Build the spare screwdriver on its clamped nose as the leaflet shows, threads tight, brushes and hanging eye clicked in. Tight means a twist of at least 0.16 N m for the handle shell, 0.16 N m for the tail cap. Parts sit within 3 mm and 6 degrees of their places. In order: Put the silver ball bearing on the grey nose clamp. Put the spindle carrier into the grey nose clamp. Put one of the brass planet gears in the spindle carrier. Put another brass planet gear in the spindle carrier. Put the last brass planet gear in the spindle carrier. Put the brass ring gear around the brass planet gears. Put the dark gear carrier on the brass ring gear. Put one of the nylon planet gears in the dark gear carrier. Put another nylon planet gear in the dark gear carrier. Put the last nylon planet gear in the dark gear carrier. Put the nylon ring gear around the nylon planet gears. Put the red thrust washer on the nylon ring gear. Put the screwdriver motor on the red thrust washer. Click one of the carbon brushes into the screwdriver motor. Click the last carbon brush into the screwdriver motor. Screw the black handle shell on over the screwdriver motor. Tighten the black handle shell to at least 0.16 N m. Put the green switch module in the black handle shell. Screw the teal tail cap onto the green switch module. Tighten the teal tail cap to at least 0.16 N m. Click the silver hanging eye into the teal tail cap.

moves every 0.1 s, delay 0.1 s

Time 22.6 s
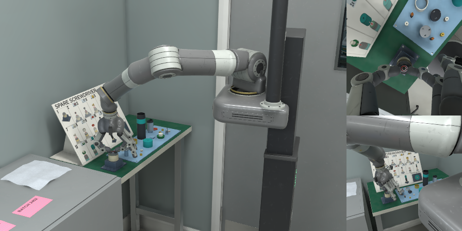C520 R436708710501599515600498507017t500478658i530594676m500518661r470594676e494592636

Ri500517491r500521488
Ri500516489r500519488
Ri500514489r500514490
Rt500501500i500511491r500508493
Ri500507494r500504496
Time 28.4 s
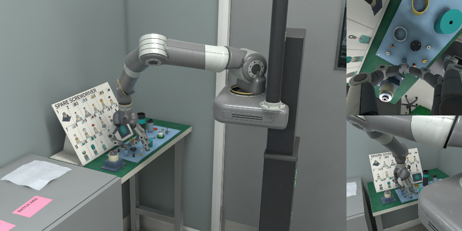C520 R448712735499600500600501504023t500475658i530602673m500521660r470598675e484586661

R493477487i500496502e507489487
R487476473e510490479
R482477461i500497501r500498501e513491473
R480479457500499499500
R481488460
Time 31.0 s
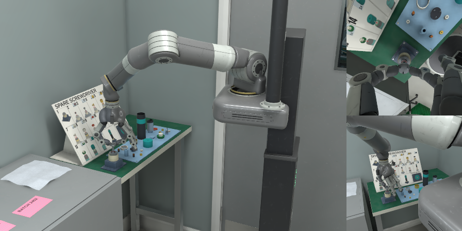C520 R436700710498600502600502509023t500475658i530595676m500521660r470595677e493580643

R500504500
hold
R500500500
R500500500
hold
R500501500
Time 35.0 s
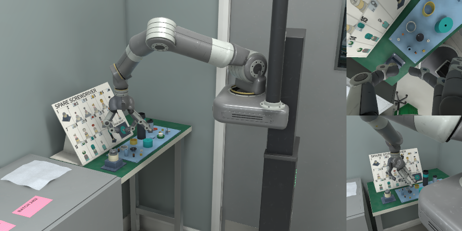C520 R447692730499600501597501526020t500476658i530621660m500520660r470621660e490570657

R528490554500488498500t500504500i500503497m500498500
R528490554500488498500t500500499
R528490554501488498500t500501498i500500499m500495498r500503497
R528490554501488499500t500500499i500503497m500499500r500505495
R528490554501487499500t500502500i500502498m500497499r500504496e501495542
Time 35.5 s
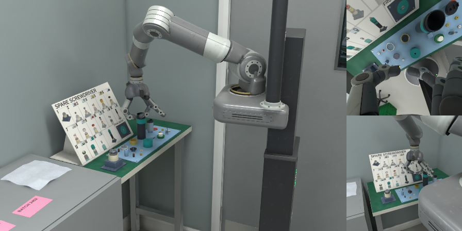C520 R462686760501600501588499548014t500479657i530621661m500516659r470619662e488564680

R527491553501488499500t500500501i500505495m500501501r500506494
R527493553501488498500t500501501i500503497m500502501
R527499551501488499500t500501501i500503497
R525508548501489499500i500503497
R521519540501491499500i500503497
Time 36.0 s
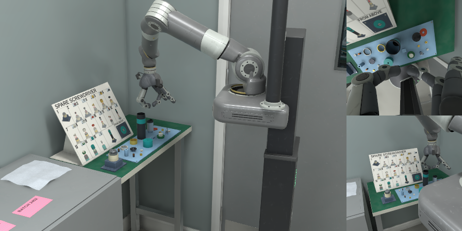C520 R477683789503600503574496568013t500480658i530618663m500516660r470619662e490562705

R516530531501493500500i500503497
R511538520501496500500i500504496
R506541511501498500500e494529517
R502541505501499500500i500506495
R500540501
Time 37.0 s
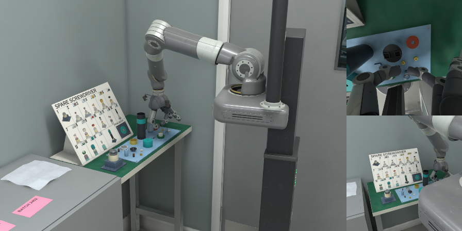C520 R485716805504600504565495576013t500481658i530620661m500517660r470619662e488584726

hold
R500500500
R500500500
hold
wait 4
R500507500
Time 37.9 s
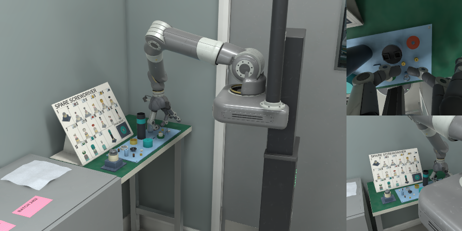C520 R485717805503600504565495576013t500481658i530624657m500517660r470619662e488585726

R500514500
R500516500
R500512500
R500507499
hold
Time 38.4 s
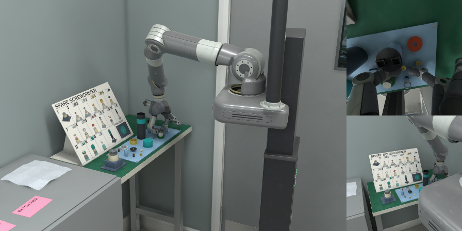C520 R485723805504600504565495576013t500481658i530624657m500517660r470619662e488589728

hold
Rt500504500m500496500
Rt500505500m500495500
Rt500505500m500495500
Rt500504500m500495500
Rt500501500m500499500
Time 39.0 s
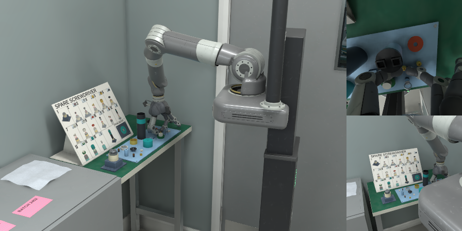C520 R485724805503600504565495576005t500485658i530624657m500513660r470619662e488589728

Rt500500498i500499501m500497498r500505496
Rt500502498i500494505m500495497r500501499
Ri500493506r500497502
Rt500503499i500492506r500494505
Ri500492506r500496503
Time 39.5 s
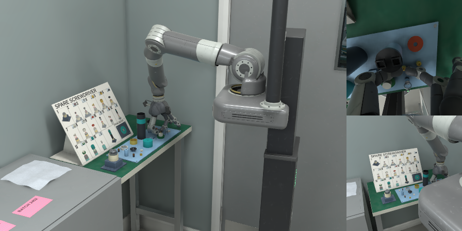C520 R485724805503600504565495576004t500485658i530619662m500512660r470615665e488589728

Ri500492506r500498501
Ri500492505
R500499500i500492505r500497502
R500497500i500492505r500494503
R500491500t500503498i500493504r500494504
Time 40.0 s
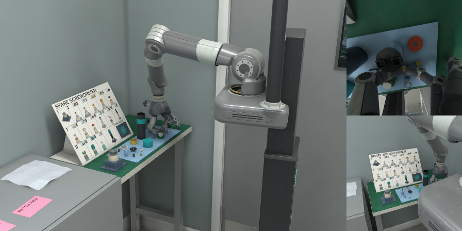C520 R485723805503600504565495576004t500485658i530607670m500512660r470610668e488589728

R500483500
R500469500i500497502r500495503
R499456499i500498501r500498501e502472487
R499448497500499500500e504467484
R495446491500497500500r500499500e505464479
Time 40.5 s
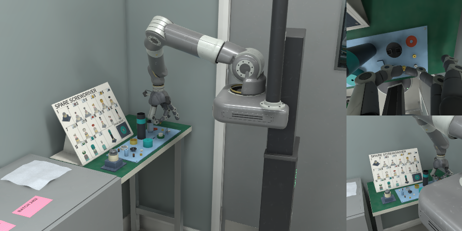C520 R485707805503600504565495576004t500485658i530600674m500512660r470603673e488580724

R489452478499493499500
R482462465499489499500r500498501
R476476455500486499500
R474487449500485499500
R473495447499484500500
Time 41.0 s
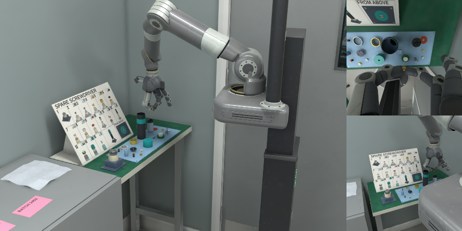C520 R477687788502600505549494587004t500485658i530600674m500512660r470601673e491561708

R473499448499484500500
R473500448499484499500e502492464
R473501447499484499500e503494464
R473500447500484500500e505493467
R474500448500484500500e506493469
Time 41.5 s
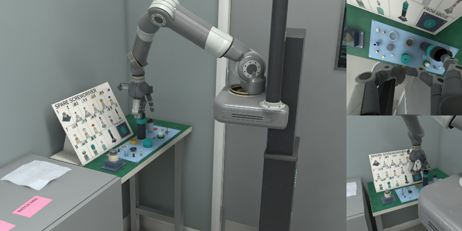C520 R462686759501600505521494598004t500485658i530600674m500512660r470601673e493554688

R473500448499484500500e506495471
R473501447499484500500
R473501448499484500500
R474501448499484500500
R476507452500486500500
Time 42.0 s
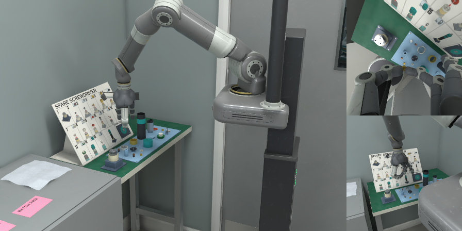C520 R448686732500600505493495600004t500485658i530600674m500512660r470601673e496552672

R478515457500487501500
R484526469499490501500
R490533481500494500500
R496529492e489520496
R499519497e493512499
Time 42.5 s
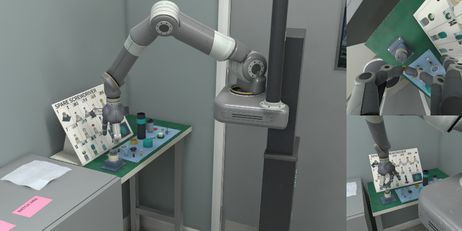C520 R438699712499600505471495596004t500485658i530600674m500512660r470601673e494559664

R501509500e496506502
R500504501499500501500e499502502
Re500500501
hold
hold
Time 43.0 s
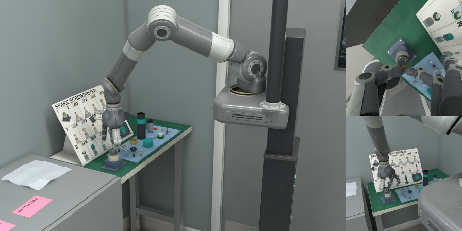C520 R438702711498600505471495596004t500485658i530600674m500512660r470601673e492563663

hold
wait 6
R501501500500500499500
R501502500
R500503500
R500503501
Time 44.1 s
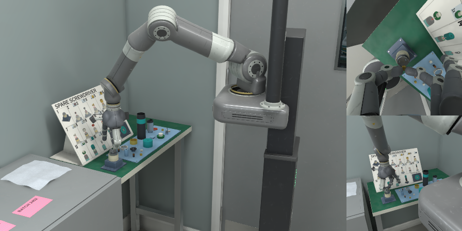C520 R438703711499600505471495596004t500485658i530600674m500512660r470601673e492563663

R500503501
R500503500
R500503500
R500503500
R500503500
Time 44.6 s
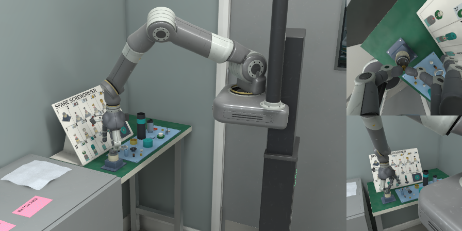C520 R438705712499600505471495596004t500485658i530600674m500512660r470601673e491564664

R500502500
hold
hold
Rt500501499m500498499r500499500
Rt500500499m500499500r500501500
Rt500498500m500502500r500501500
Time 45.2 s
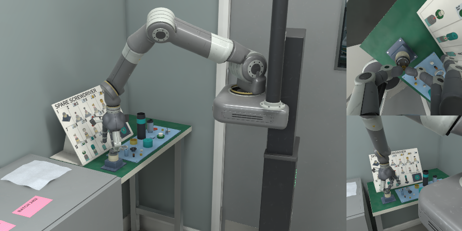C520 R438705712499600505471495596004t500485658i530600674m500512660r470600674e491565664

Rt500497500m500503500
Rt500496500i500502499m500505500r500501499
Ri500513493r500511493
Ri500518488r500514491
Ri500516489r500515489
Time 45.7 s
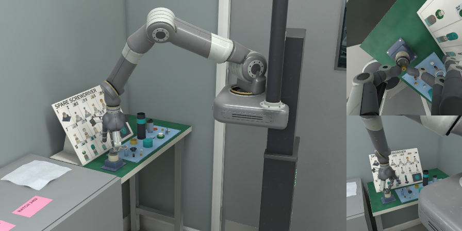C520 R438706712499600505471495596012t500481658i530607670m500516660r470608670e491565664

Ri500512490r500512490
Ri500508494r500509493
Ri500505496r500506495
Ri500503498
hold
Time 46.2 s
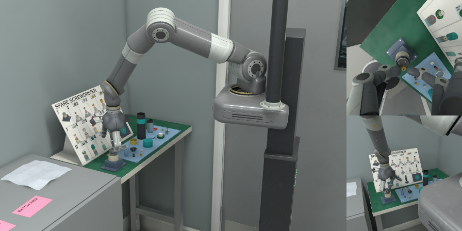C520 R438706712499600505471495596013t500481657i530624658m500517660r470624658e491565664

R500495500r500504496
R500487500r500505496
R502474504499501500500
R506462511499502500500
R511461524500505500500r500501499
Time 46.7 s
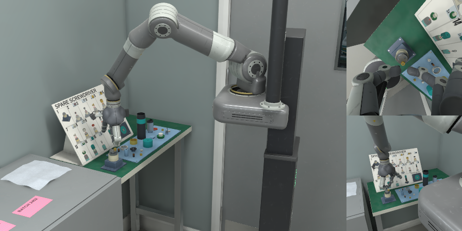C520 R439697713499600504472496596013t500481657i530625657m500517660r470624657e493561664

R518470537500507499500
R523484546500509499500
R525495552500511500500
R526503553500511500500e493502527
R526505552500511500500
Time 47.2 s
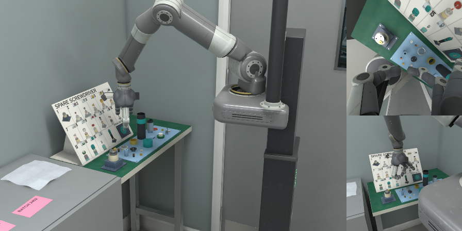C520 R450686736499600504488496599013t500481657i530625657m500517660r470625657e497551674

R526506552501511500500
R526505553501510500500
R526505553500510500500
R526505552500511500500
R526505552501511500500
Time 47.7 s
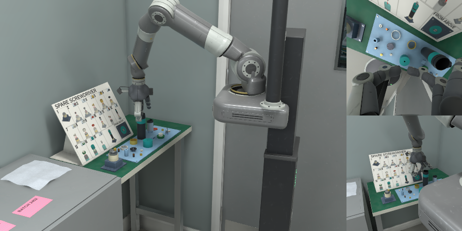C520 R464690765500600504508496600013t500481657i530625657m500517660r470625657e493554692

R525505552501511500500e497514533
R526505552500511500500e498516534
R526505552501510500500
R525507551501510500500
R524511549501510500500
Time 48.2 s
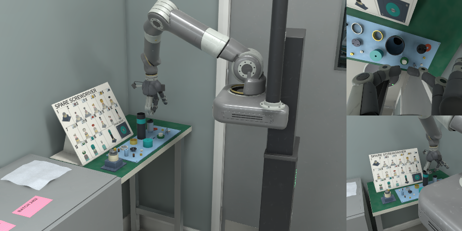C520 R477692791502600504527495596013t500481657i530625657m500517660r470625657e492562712

R521519543501509500500
R517528535501507501500
R513534525501505501500
R508537516501504500500
R503534508
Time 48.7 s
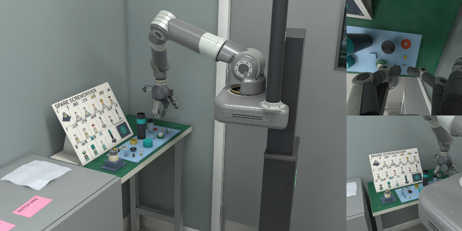C520 R488704813502600504541495591013t500481657i530625657m500517660r470625657e493575731

R501526502
R500516500
R500508499
R499503499
hold
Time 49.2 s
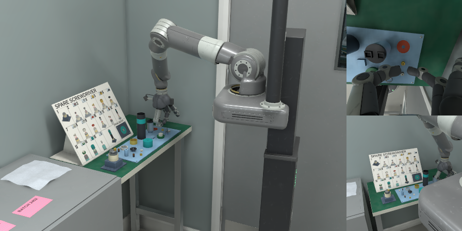C520 R489717815503600505543495590013t500481657i530625657m500517660r470625657e493584736

R500500500
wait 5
R500507500e498507500
R500514500e498512502
R500516499e499511503
R500512500e499510503
